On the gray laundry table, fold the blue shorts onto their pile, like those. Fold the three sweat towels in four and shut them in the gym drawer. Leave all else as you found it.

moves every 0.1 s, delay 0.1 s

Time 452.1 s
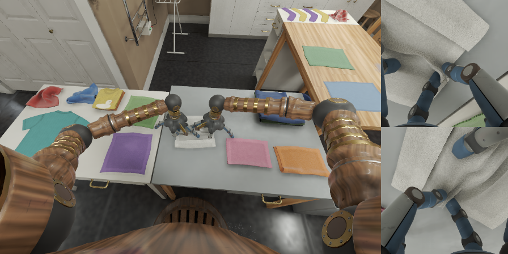C558 R531715372499600500522500598003t500492677i631500668m501514678r367500667e618606326 L480715372500600500478500403001t500506679i632500669m500485679r364500665e390635320 E505558

Ri492500505r508500505 Li498500501r508500505
Ri491500505r508500505 Li497500502r506500504
Ri491500504r509500505 Li497500502r506500504
R500503499i493500503r508500504 L500502499i496500502r506500504
Rr506500503 Li498500501r507500504
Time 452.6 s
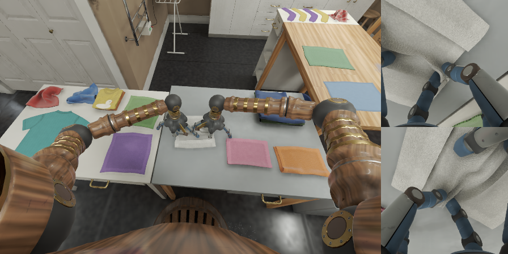C558 R531715372499600500522500598003t500492677i619500675m501514678r379500675e618606326 L480715373500600500478500403001t500506679i628500671m500485679r375500672e390635320 E505558

R500502498 L500501499i498500501r507500504
Rr502500501 Li496500502r506500503
Ri499500501
hold
R500503499 Li497500502
Li497500501
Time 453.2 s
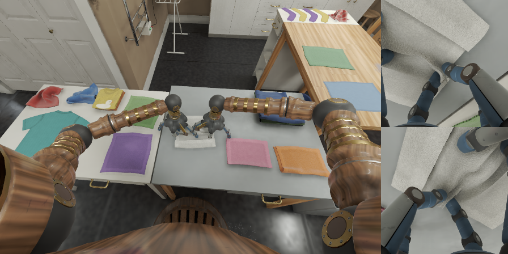C558 R531715372499600500522500598003t500492677i616500677m501514678r384500677e618606326 L480715373500600500478500403001t500506679i622500675m500485679r384500677e390635320 E505558

hold
hold
R500498499 L500496499i497500501
R500492499 L500491499i496500502
R500487499 L500486500
R500483498 L501483499
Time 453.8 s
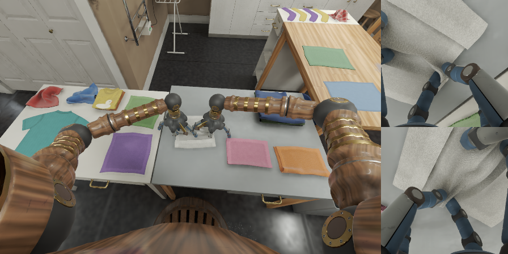C558 R531712371499600500522500598003t500492677i616500677m501514678r384500677e618605325 L479711372500600500478500403001t500506679i616500677m500485679r384500677e389634320 E505558

R500481498 L501482499
R501481499e502489504 L500480500
R501480499501500499500 L500479501502500499500
R501479500503500499500 L501478501503500499500e495492504
R500477499506501498500 L501477501506500498500e493491502
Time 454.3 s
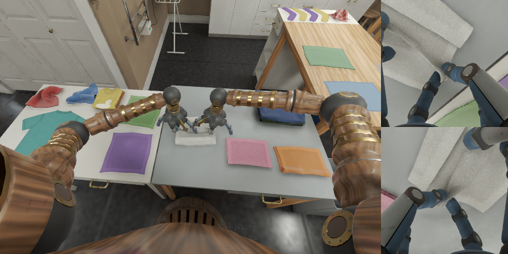C558 R532701371500600502522498598003t500492677i616500677m501515678r384500677e621599326 L480700373501600503478503403001t500506679i615500677m500485679r384500677e387631322 E505558

R500477499509501498500 L501476500509501498500
R501477499511501497500 L501476501510501498500
R502477499511502497500t500529478 L502477502511501497500
R502477501510502497500e502487503 L503478505511502497500
R504478504510501497500e502486503 L504479506510502497500
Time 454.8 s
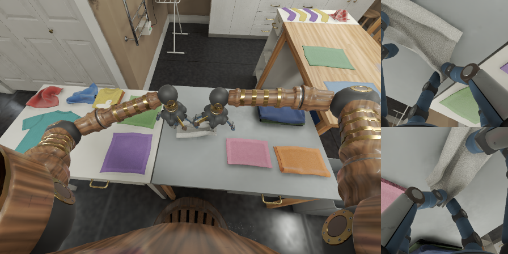C558 R532690372505598519524480595003t500493677i616500677m501515678r384500677e624594327 L481689375506598519476520405001t500506679i615500677m500485679r384500677e382629320 E505558

R505480506510501497500e502488502 L505481508510501497500
R506482506510501497500e502491501 L506482509510501498500
R506483506510501497500e502492501 L507483509510501498500
R506484507509501497500e501491502 L507485509509501498500
R506485507508501498500m499457464 L506487508508501498500
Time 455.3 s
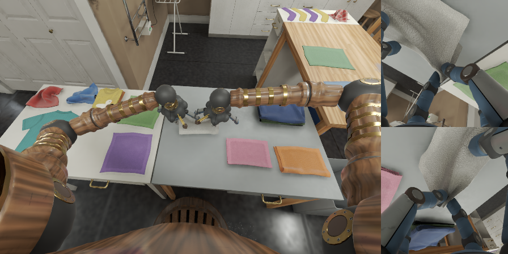C558 R536679377511592537525462589003t500493677i616500677m501515679r384500677e626587327 L484679381511592537476538411001t500505679i615500677m500485680r384500677e380627320 E505558

R505487506508501498500 L505488508508501498500
R505489505507501498500 L505489507507501498500
R504491505506501498500 L504491505506501498500
L502495503
R501498500
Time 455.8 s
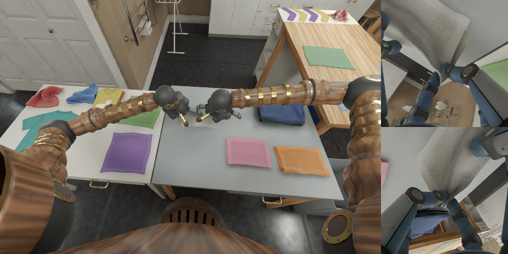C558 R538673381514587547525451583003t500494677i616500677m501516679r384500677e626584327 L487673385514587547475550417001t500505678i615500677m499484680r384500677e379627320 E505558

hold
L500499499
hold
hold
hold
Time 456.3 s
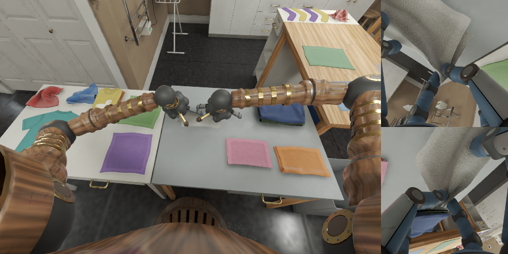C558 R538673381514587547525450583003t500494677i616500677m501516679r384500677e626584327 L487673386515587548475550417001t500505678i615500677m499484680r384500677e379627319 E505558

hold
hold
hold
hold
hold
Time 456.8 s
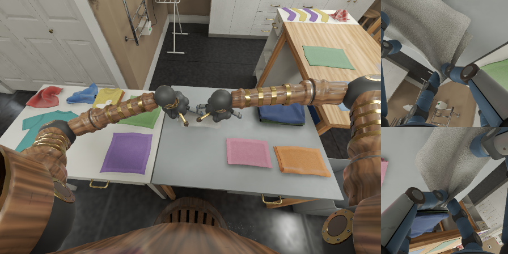C558 R538673381514587547525450583003t500494677i616500677m501516679r384500677e626584327 L487673386515587548475550417001t500505678i615500677m499484680r384500677e379627319 E505558

hold
R500502495501500500500 L500502495501499500500
R501505491501499500500 L500506492
R501506488e501503499 L500507489e499503496
R500505487e500502499 L500505487e498502496
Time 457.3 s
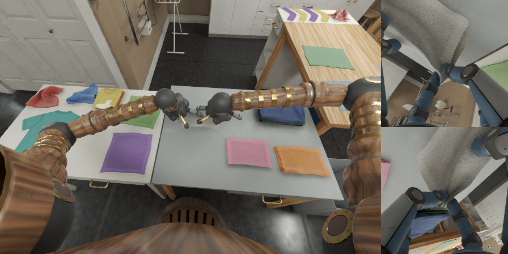C558 R539675378514587548524450583003t500494677i616500677m501516679r384500677e627585327 L487675383514586548476550417001t500505678i615500677m500484680r384500677e378628318 E505558

R499505486501499500500 L499505486501499500500e498504494
R499505484 L499505485
R499504483 L499505483
R499504482 L499504482500499500500
R499505482501499499500 L498504481
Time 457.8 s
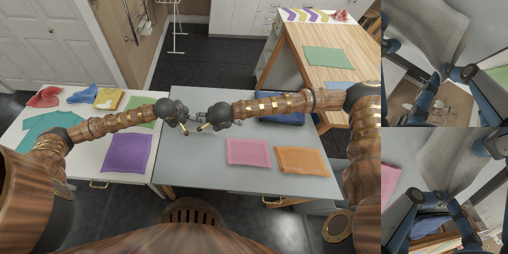C558 R538678371513586549523449583003t500494677i616500677m501516679r384500677e628588326 L486678376514586549477551417001t500505678i615500677m500484680r384500677e377631314 E505558

R498505481e499505500 L498505480500499500500
R498504480501499500500e499503500 L498505480
R498505479e500505499 L499505479500499500500
R498505479e498508499 L499505479
R498506478e500510498 L498505478
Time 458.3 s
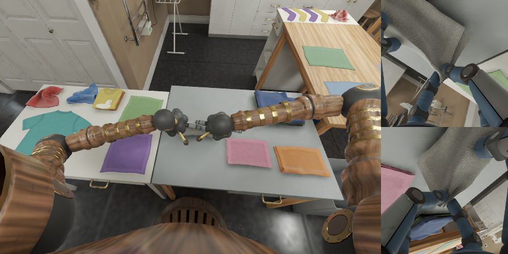C558 R537681360513585550522448583003t500494677i616500677m501516679r384500677e628591325 L485681365513586550479552417001t500505678i615500677m500484680r384500677e375634309 E505558

R498507479e497510499 L498507478500500501500
R498509479e497510499 L498509479
R498511480e498512498 L498512481
R499513481e497512498 L499513482
R499514482 L499514482
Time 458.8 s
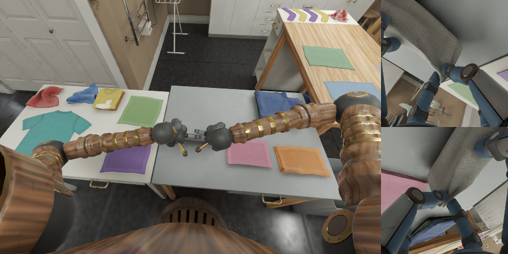C558 R536686350513585550522448583003t500494677i616500677m501516679r384500677e626597324 L484686355513585550479552417001t500505678i615500677m500484680r384500677e373636304 E505558

R499515482 L499515482
R499516484 L499516484
R498516485 L499516485
R499516486e496510499 L499516486
R499516487e496509499 L499516487
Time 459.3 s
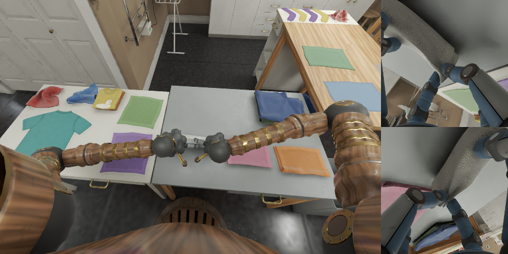C558 R535695341513585550522448583003t500494677i616500677m501516679r384500677e624605322 L483695346513586550479552417001t500505678i615500677m500484680r384500677e372639299 E505558

R499516487e496510498 L498515487
R499515487 L499514487
R499514488 L499514488
R499513487 L499514488
R499512488 L499512488
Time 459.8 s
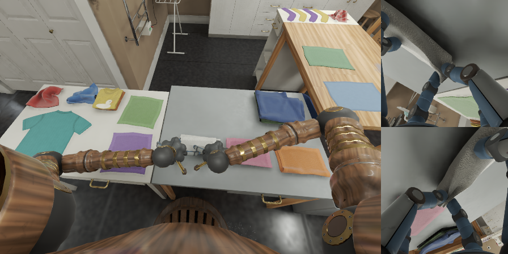C558 R535704335513585550522448583003t500494677i616500677m501516679r384500677e622611321 L483703340512586550479552417001t500505678i615500677m500484680r384500677e371640295 E505558

R499511488 L499511489
R500510489 L499510489
R500509490e497504500 L499509490
R500509491 L500508490
R499507492 L500507491
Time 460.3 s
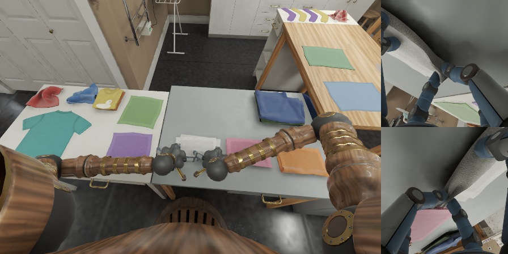C558 R534710329513585550522448583003t500494677i616500677m501516679r384500677e619617319 L482710334512586550479552417001t500505678i615500677m500484680r384500677e370641292 E505558

R500504494 L500504494
L500501498
hold
hold
hold
hold
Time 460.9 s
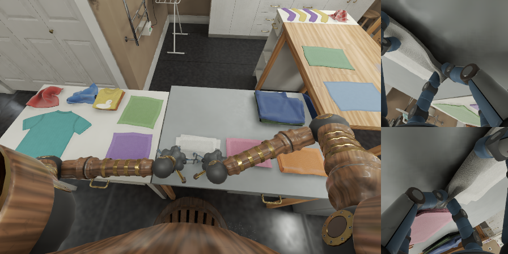C558 R534711328513585550522448583003t500494677i616500677m501516679r384500677e619618319 L482711333513586550479552417001t500505678i615500677m500484680r384500677e370641291 E505558

Rt500523482i503500499m499461469r498500499 Lt500473479i503500498m500542466r498500499
Rt500503493i514500492m499482485r486500492 Lt500495492i515500492m500520484r486500493
Rt500480501i517500490m499509497r483500491 Lt500520499i521500488m500492496r476500486
Rt500473503i525500483m499519501r478500486 Lt500525501i521500487m500480499r478500486
Rt500472504i519500486m499523503r482500487 Lt500529502i516500489m501476502r484500487
Rt500487502m500515503r487500490 Lt500516501i511500491m501484503r493500494
